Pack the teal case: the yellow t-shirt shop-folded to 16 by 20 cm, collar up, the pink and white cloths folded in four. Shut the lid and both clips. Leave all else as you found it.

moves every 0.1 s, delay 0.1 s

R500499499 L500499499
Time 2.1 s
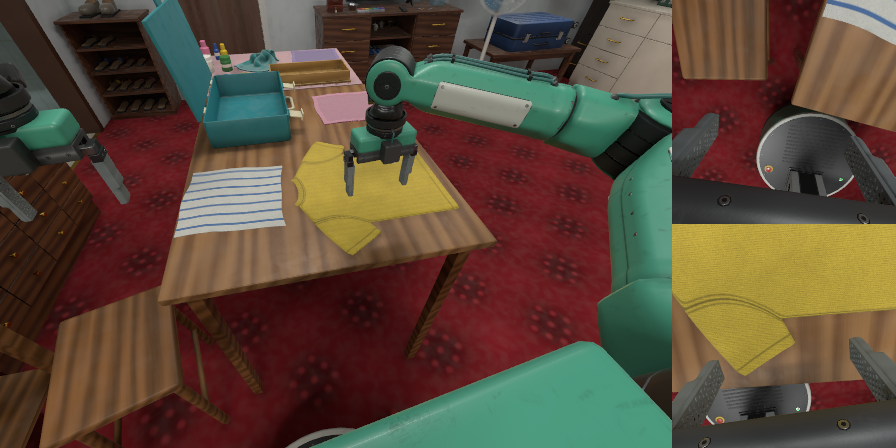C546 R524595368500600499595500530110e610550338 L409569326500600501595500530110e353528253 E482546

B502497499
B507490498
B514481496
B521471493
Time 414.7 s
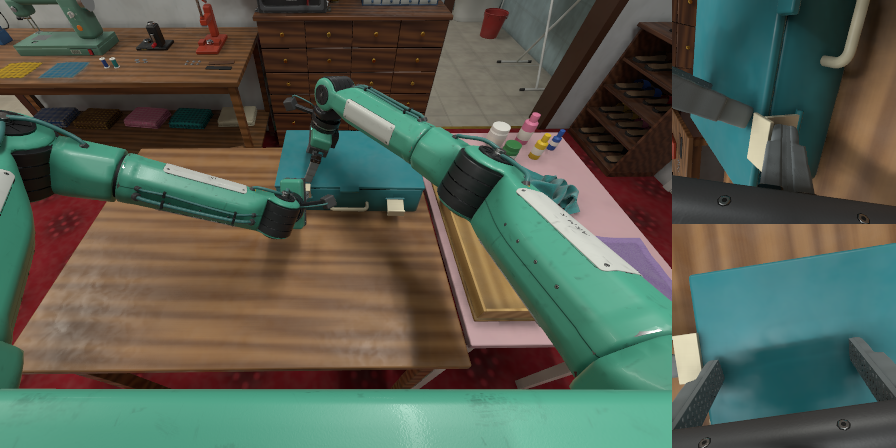C551 R483632406466594500499500600109e558578332 L481636383514557581500582442000e394559324 E500552

hold
R498508498
R498511498
R498513498
R498516498
R498518498
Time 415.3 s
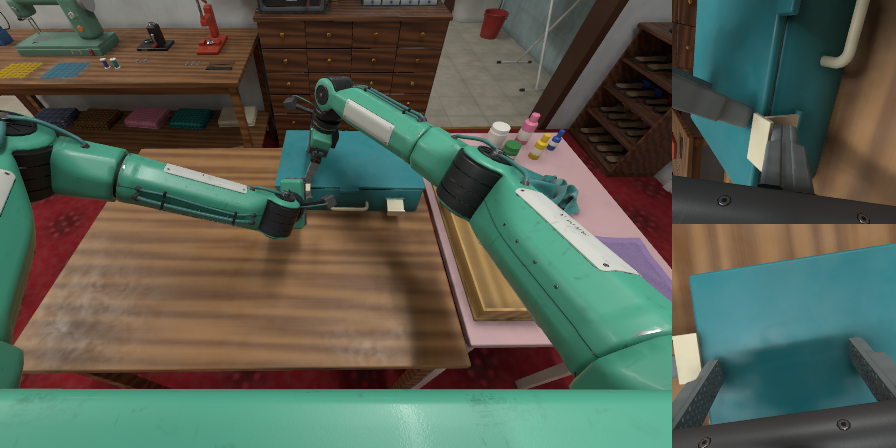C551 R483632407466594500499500600109e557578332 L481636383514557581500582443000e394559325 E500552

R498519498
R498520498
R498521498
hold
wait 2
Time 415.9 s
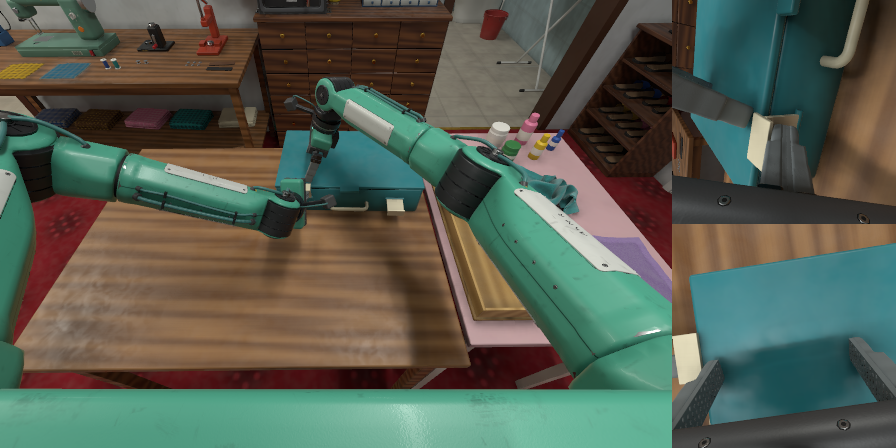C551 R483632407465594500499500600109e557578333 L481635384514557581500582443000e394559325 E500552

hold
R498520498
hold
hold
hold
R498521498
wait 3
L499501502
hold
L500500503
hold
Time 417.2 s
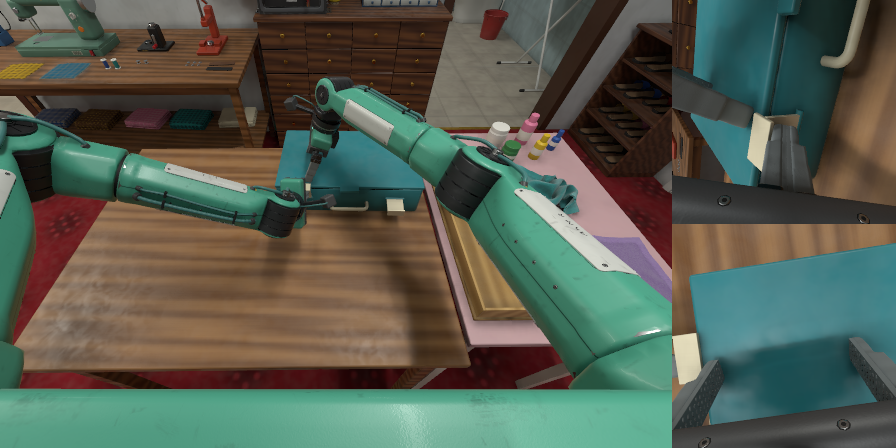C551 R483632407465594500499500600109e557578333 L481636384514557581500582443000e394559325 E500552

L500501504
hold
L500501504
L500501505
L500501506
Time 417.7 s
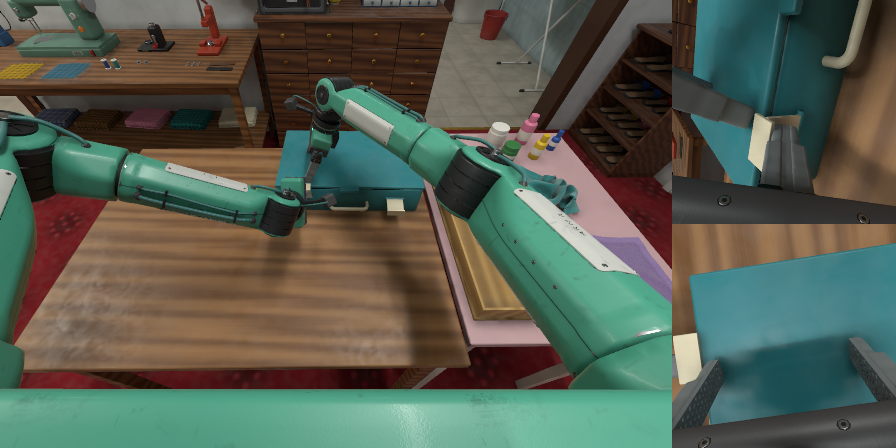C551 R483632407465594500499500600109e556578333 L481635385514557581500582442000e394559326 E500552

hold
L499501507
hold
L499501508
L499501509
hold
L499501510
hold
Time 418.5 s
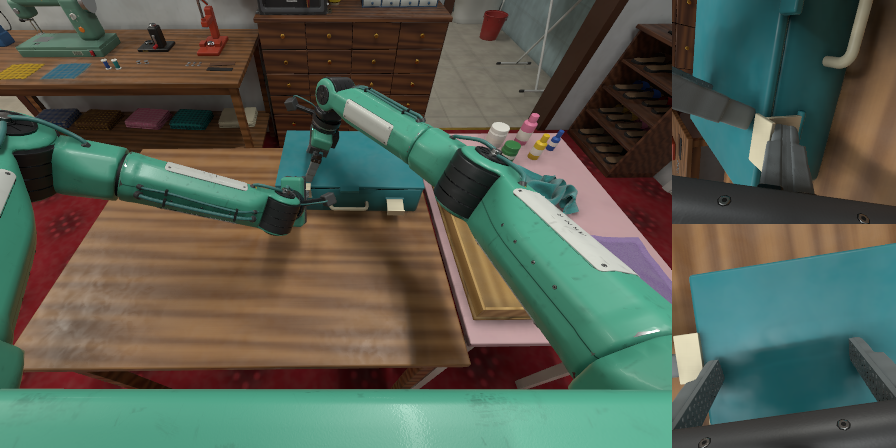C551 R483632408465594500499500600109e556578333 L481635386514557581500581442000e394559326 E500552

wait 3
L500501509
hold
L500501510
L500501511
L500501512
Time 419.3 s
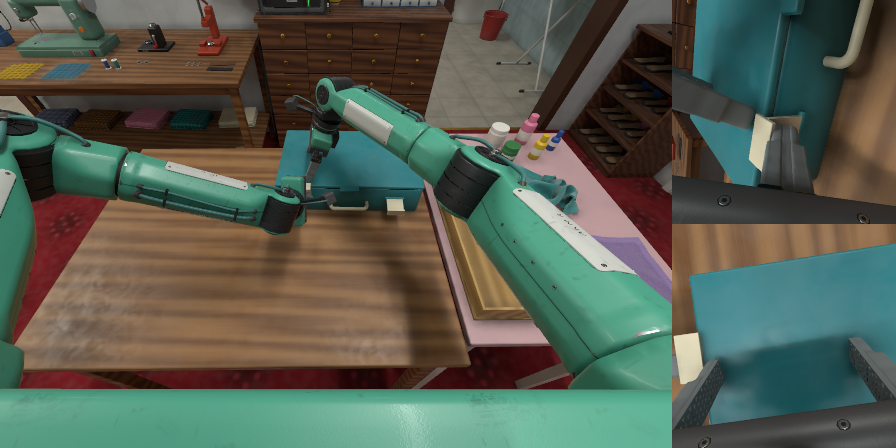C551 R484632408465594500499500600109e556578333 L482635386514558581500581442000e394559326 E500552

hold
L500501512
R498522497 L500501512
L500501512
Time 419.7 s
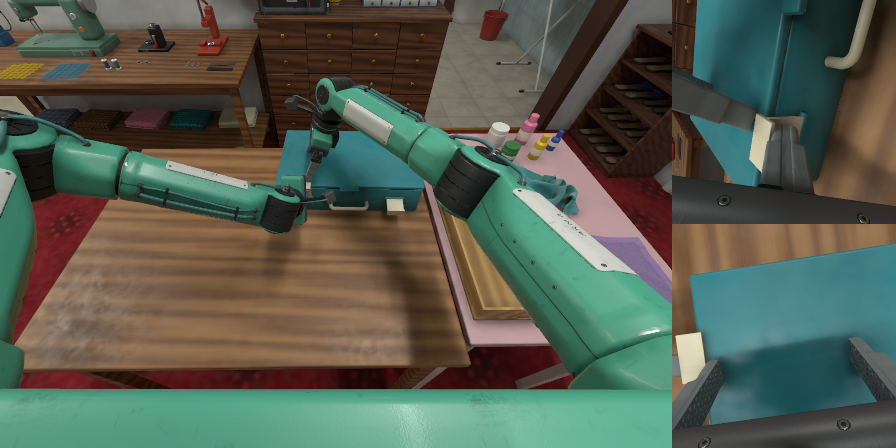C551 R484632408465594500499500600109e556578333 L481635387514558580500581442000e394559326 E500552

L500501513
L500501513
L500501514
hold
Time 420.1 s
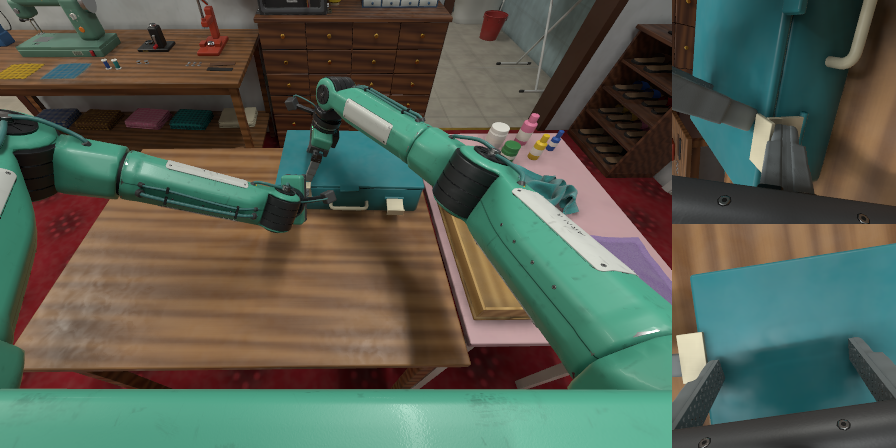C551 R484632408465594500499500600108e556578333 L481635387514558580500581442000e395559326 E500552

hold
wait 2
L500501508
L500501505
L500501502
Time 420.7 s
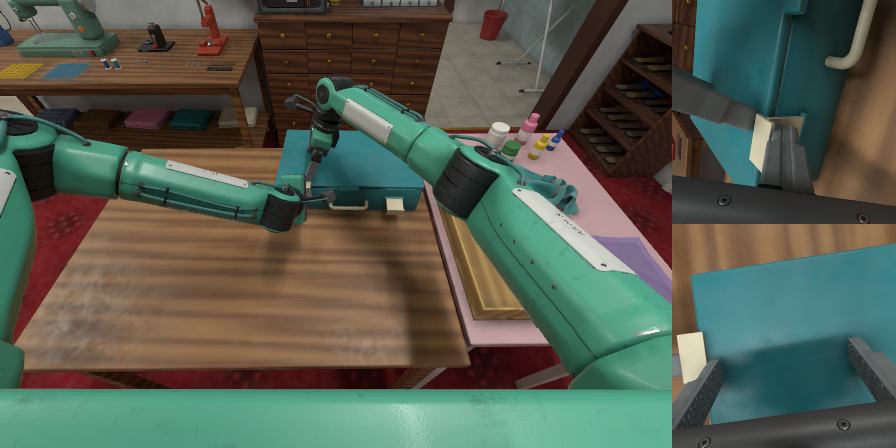C551 R483632408465594500499500600108e556578333 L481635386514557581500581442000e394559326 E500552

L500501500501500500500
L501501497
L501501495
hold
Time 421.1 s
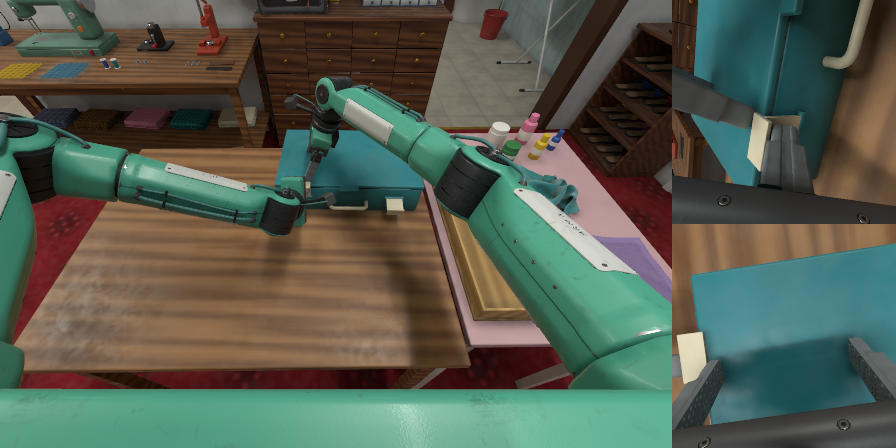C551 R483632407465594500499500600108e556578332 L481636385514557581500582443000e394560325 E500552

L500500498
hold
hold
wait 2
L499500501e502498501
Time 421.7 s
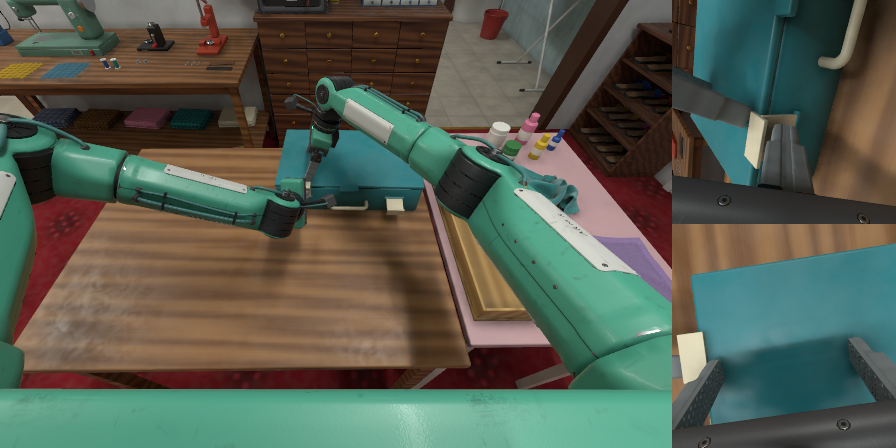C551 R483632407465594500499500600108e556578332 L481636384514557581500582443000e394560325 E500552

L499501501e501496501
L499501501e502498501
Le500501500
hold
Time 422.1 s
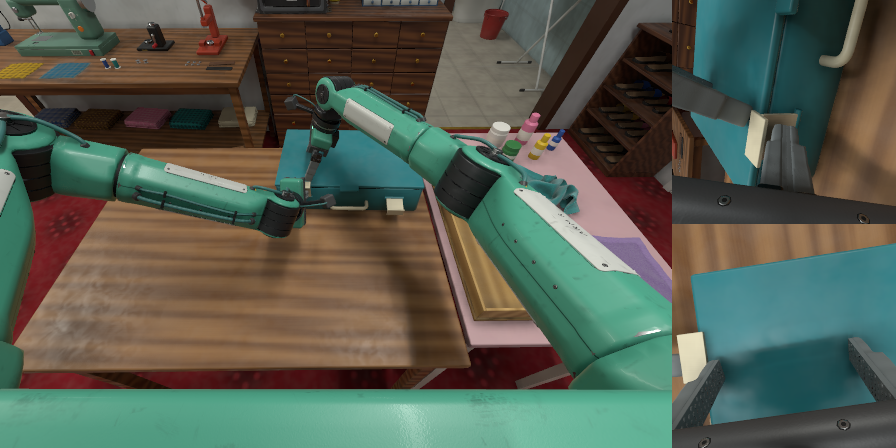C551 R483632407465594500499500600108e556578332 L481635384514557581500582443000e394559325 E500552

hold
R501516495 L501500492
R505510495500500498500 L503500484
R510505495500500497500 L506499478
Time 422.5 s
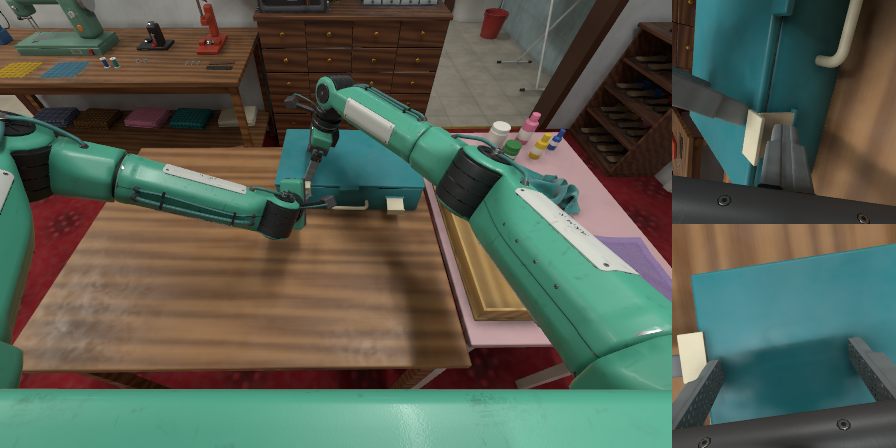C551 R484632406466594500499500600108e558578332 L482635380514557581500582443000e394559324 E500552

R515501496500500497500 L509498476
R521500498500500497500 L513499476e508503504
R524499499500500496500 L516500477e513503506
R528499500500500496500 L521501480500500500500e518505508
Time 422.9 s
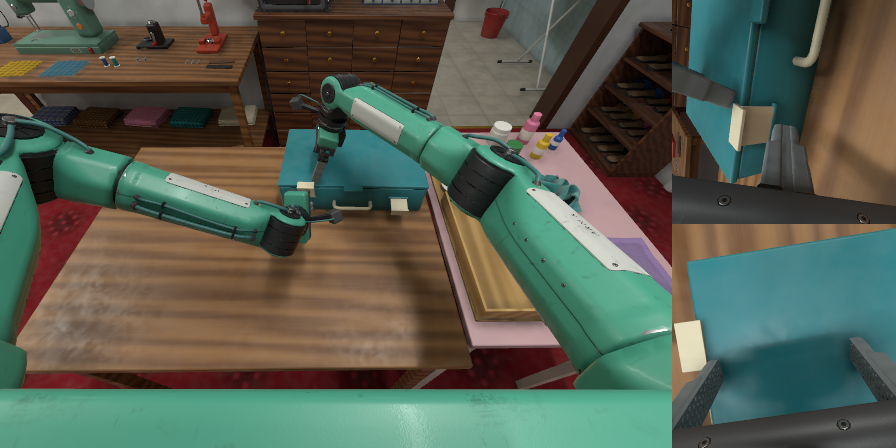C552 R491632405470596500499500600110e564578331 L487635370514557581500582443000e397561325 E500552

R530499500500500496500 L526503483
R534499499500500496500 L534505485
R537499500500500496500 L540507487
R539500500500500496500 L544509490e544516511
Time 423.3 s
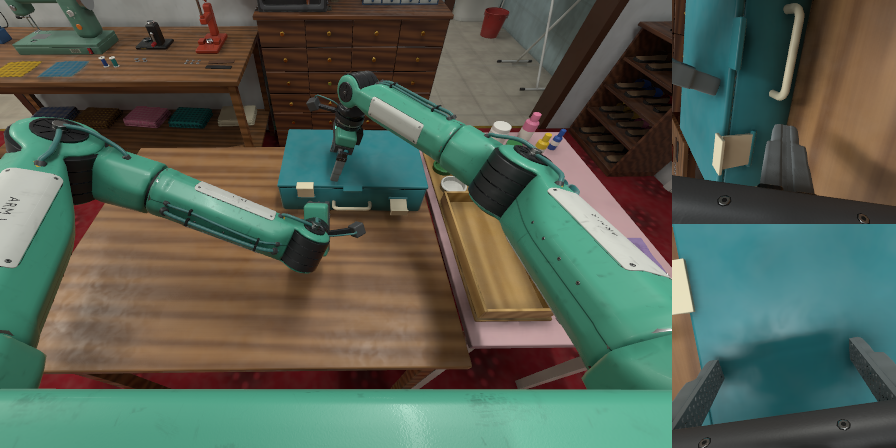C552 R505632406476597500499500600110e574578331 L500637364514557581500582442000e409566329 E500552

R540500500500500496500 L544510492e544514509
R539499501500500496500 L541508495e540513506
R538499501500500496500 L539508496e537513504
R535499501500500496500e517495498 L536508497e535513501
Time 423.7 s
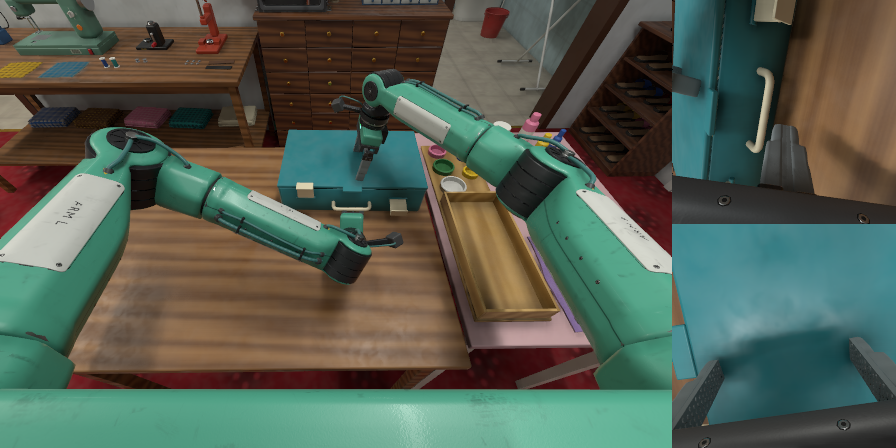C552 R522632406482598500499500600110e584577329 L518641362514557581500582442000e427572332 E500552

R533499501500500496500 L535508498e534513500
R529499501500500496500 L533507499e531510499
R525501500500500496500 L531507499e529510498
R520504501500500497500 L527507499e525510497
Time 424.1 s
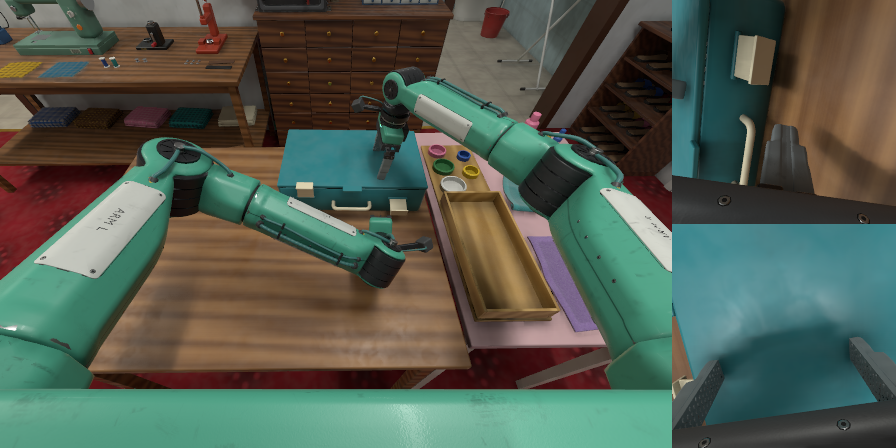C552 R535632407487599500499500600110e591575328 L533645361514557581500582442000e441577332 E500552

R516508500500500498500 L524506499e522508497
R514511500500500498500 L520505500
R514515500500500498500 L516504501
R510516500 L509503501
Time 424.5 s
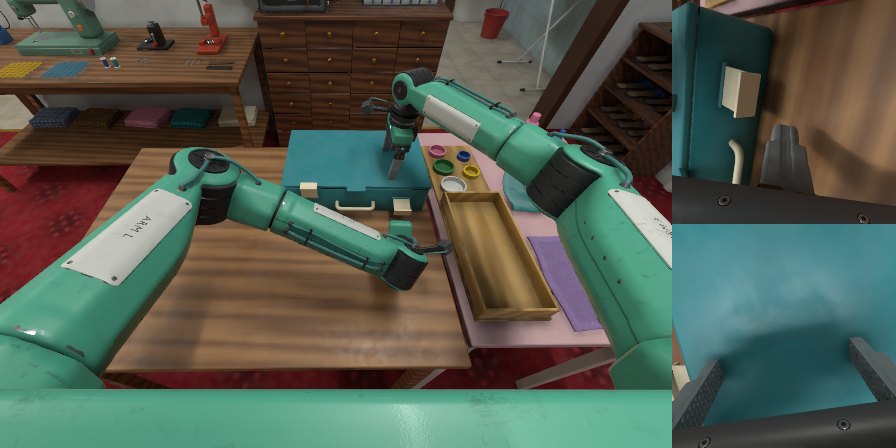C551 R540633408489599500499500600110e593575329 L542647362514557581500582442000e450580332 E500552

hold
hold
hold
hold
hold
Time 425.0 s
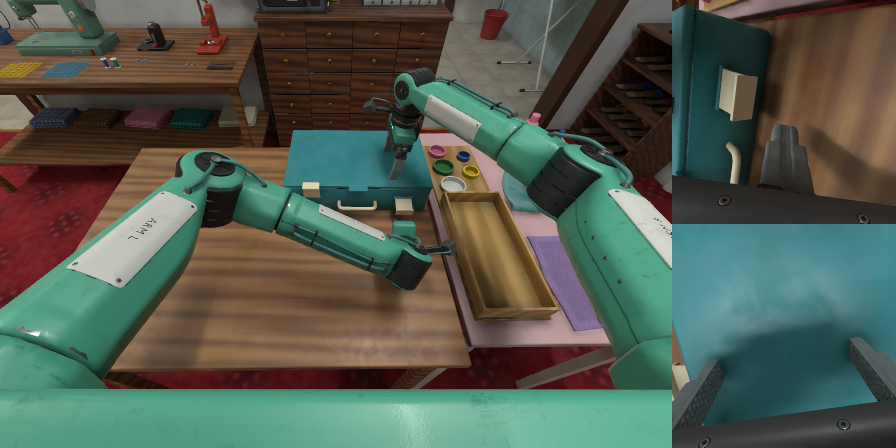C551 R541632409489599500498500600110e593575329 L543648363514557581500582442000e451580332 E500552

L501499501
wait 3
R506517500
R506519500
R506520500
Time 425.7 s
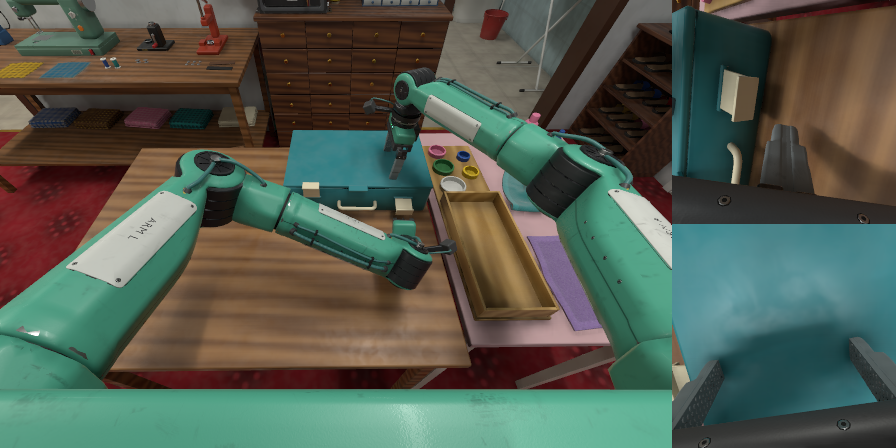C551 R541633409489599500498500600110e593576329 L543647363514557581500582442000e451580332 E500552

L501501501
R506521500
hold
R506522500
hold
hold
hold
hold
R506521500
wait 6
L503502505
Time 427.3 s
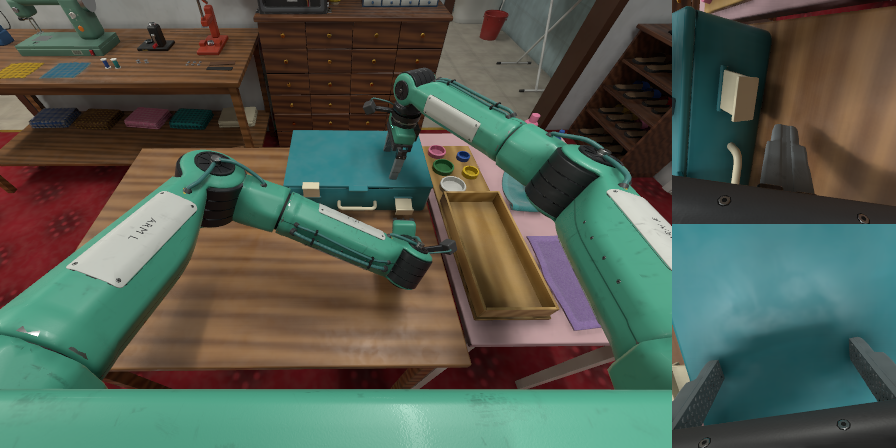C551 R541633409489599500498500600110e592576329 L543647363514557581500582442000e451580332 E500552

L505504509
L507505513500500499500
L508506515
L507507516
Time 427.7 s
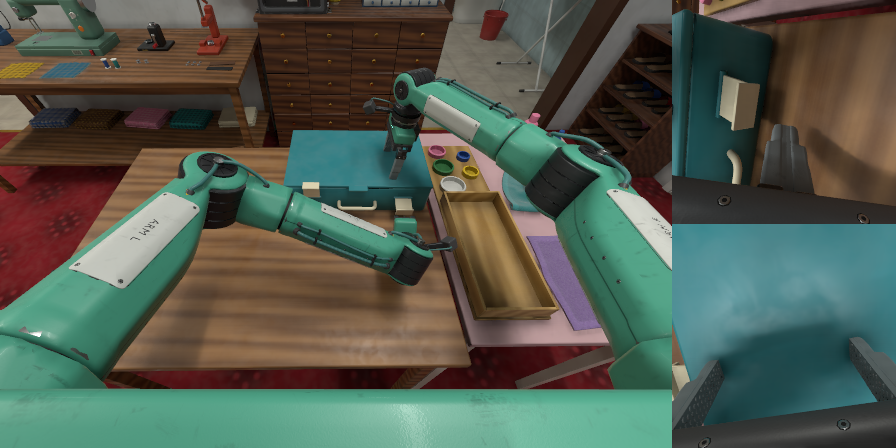C551 R541633409489599500498500600110e592576329 L545649367515557581501582443000e453582332 E500552

L506506516e507500499
L504503514
L502500512
L501497507
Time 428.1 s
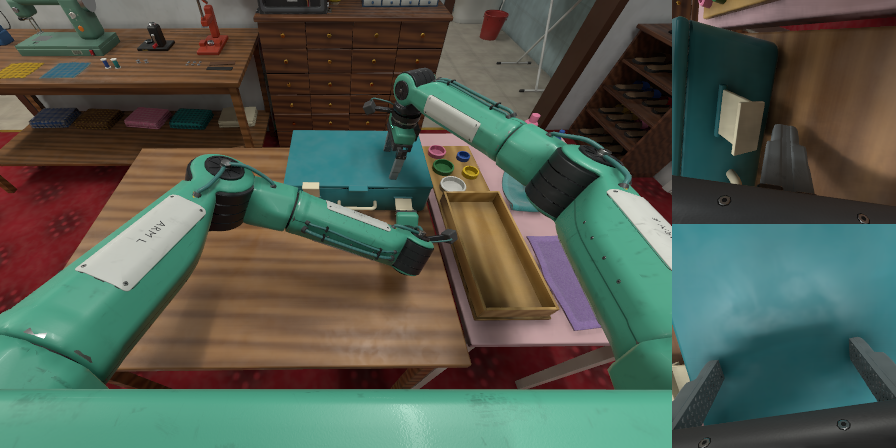C551 R541633409489599500498500600110e592576329 L547651373515557581501582443000e455581331 E500552

L501493504
L501490501
L500489501
L500487502
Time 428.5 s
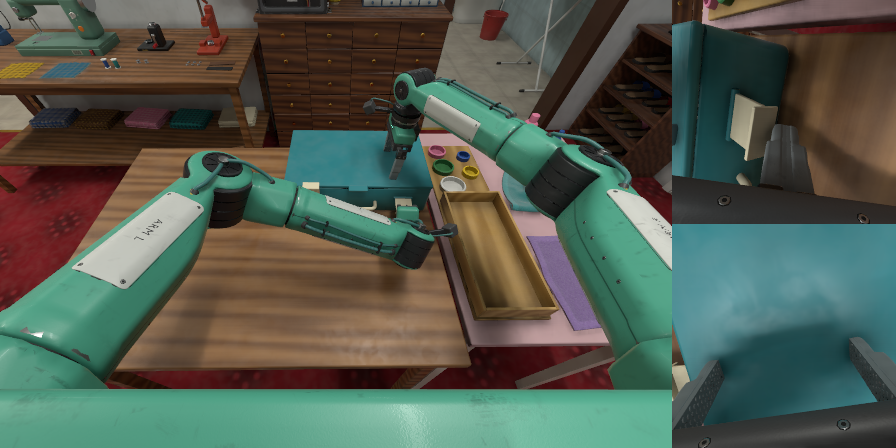C551 R541633409489599500498500600110e592576329 L547647374515557581501582442000e454579332 E500552

L500486504
L500486507
R505522499 L501488506
L501488506e501490502
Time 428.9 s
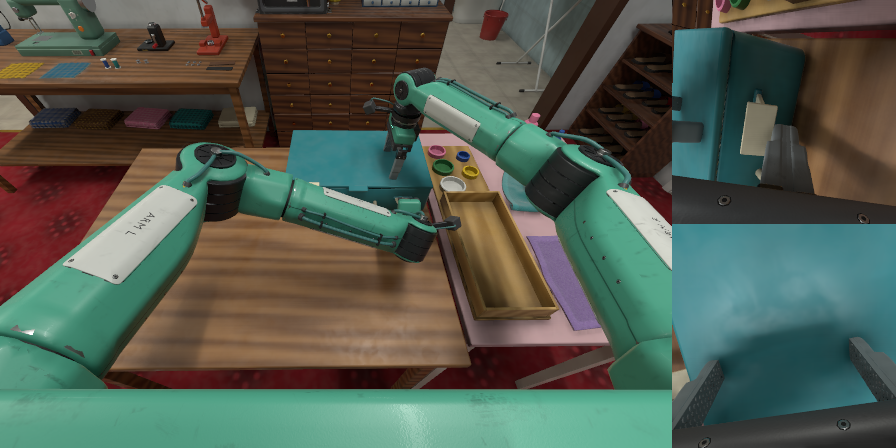C551 R541633409489599500498500600110e592576329 L547641375515557581501582442000e453576333 E500552

L501490507
L501492508
L500494508
L500496508
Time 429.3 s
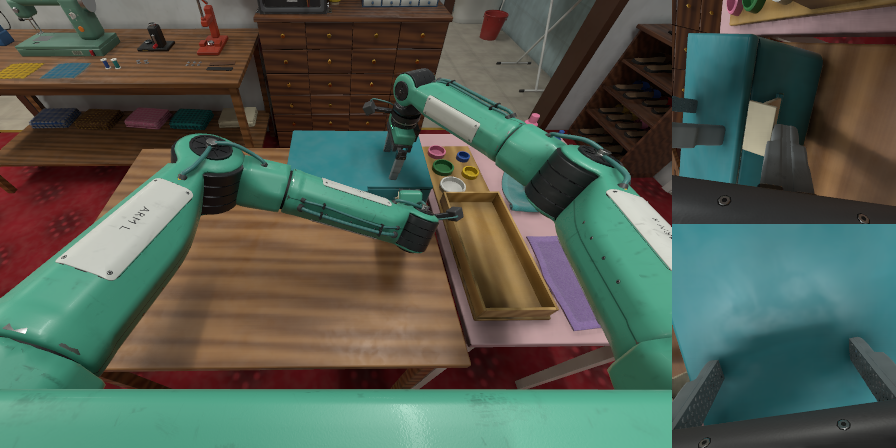C551 R541633409489599500498500600110e592576329 L547637378515557581501582442000e452573333 E500552

L501498507
L501499507
L501499507
hold
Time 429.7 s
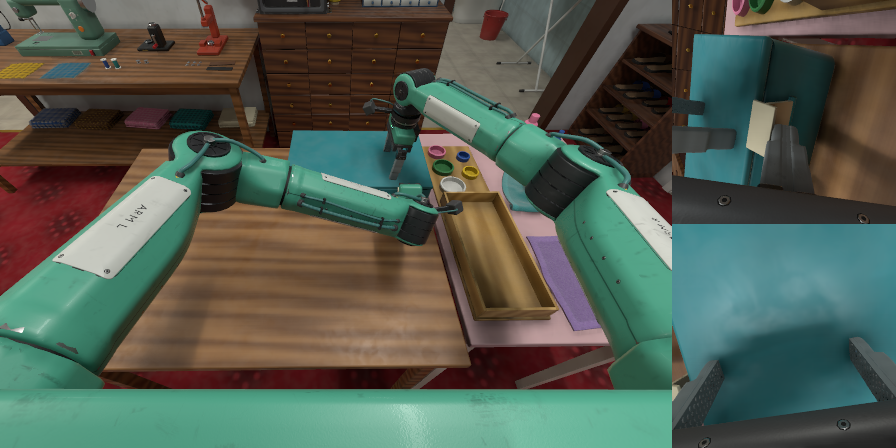C551 R541633409489599500498500600110e592576329 L547636381515557581501582443000e452573334 E500552

hold
hold
hold
L500502501
hold
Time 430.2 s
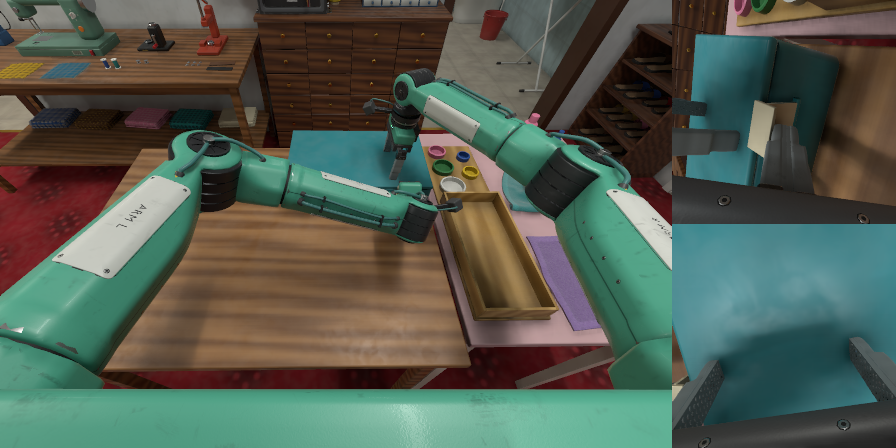C551 R541633409489599500498500600110e592576329 L547636381515557581501582443000e452573334 E500552

hold
L501501501
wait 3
L501501502
L501501503
L500501504
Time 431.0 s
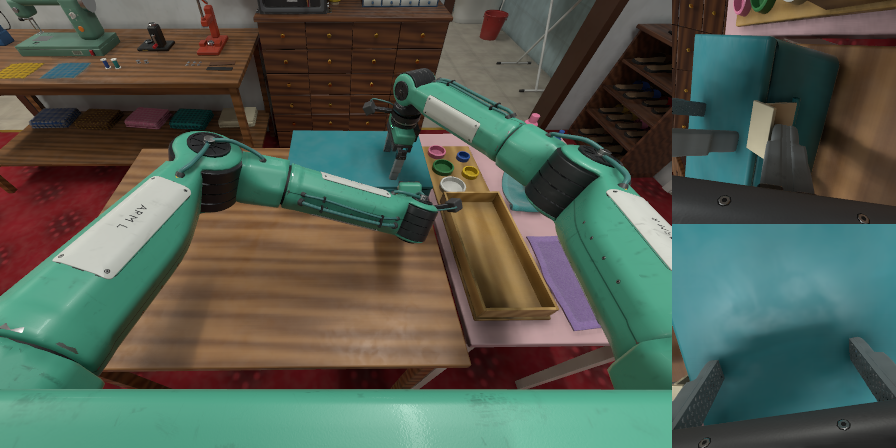C551 R541633409489599500498500600110e592576329 L547636382515557581501582443000e452573333 E500552

L500501504
L500501504
L501501504
hold
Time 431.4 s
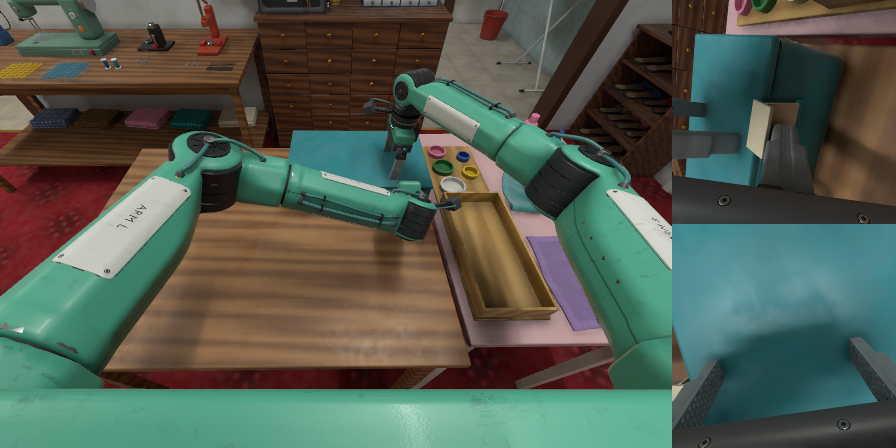C551 R541633409489599500498500600110e592576329 L547636383515557581501582443000e452573333 E500552

L501501503
L501501504
L501501504
L501501505
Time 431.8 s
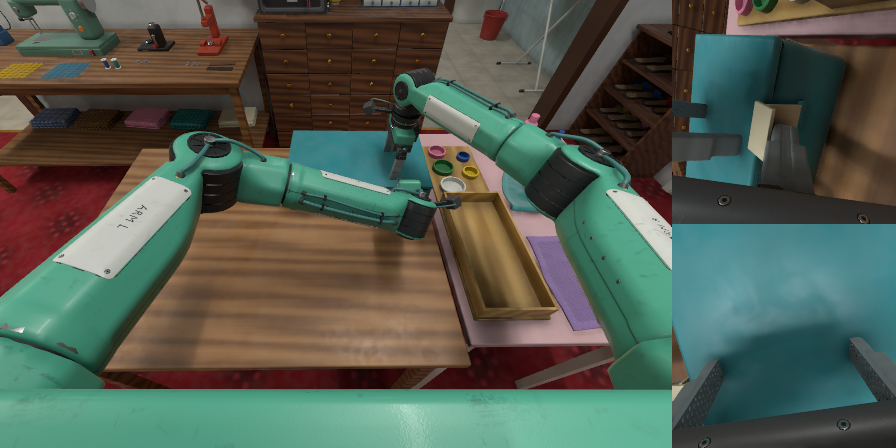C551 R541633409489599500498500600110e592576329 L547636384515557581501582442000e453573334 E500552

L501501506
L501501506
L501501507
L501501508
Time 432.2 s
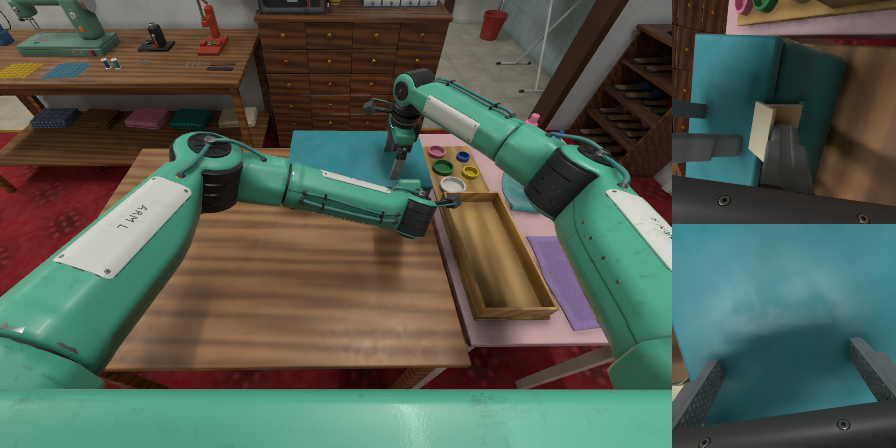C551 R541633410490599500498500600110e592576330 L547636384515557581501582442000e453573334 E500552

R505522499500501499500 L500501509
L500501509
L500501509
hold
